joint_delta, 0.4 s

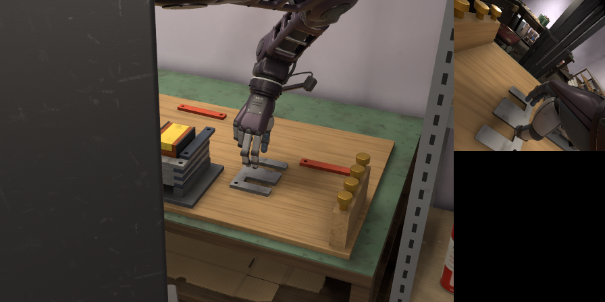R joints 68 54 -114 69 122 -72 -144, 359 -329 60, 2 0 -100, -82 58 -2, 46, tips 12 10 104, 20 69 105, 5 68 105, -8 34 55, -18 33 50. Torso joints 799. Base. Camera -683 -96 700, 85 -14 -51, -16 -99 1

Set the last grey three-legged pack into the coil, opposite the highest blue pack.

R495483502475497473470501t500500500i500500500m500500500r500500500l500500500
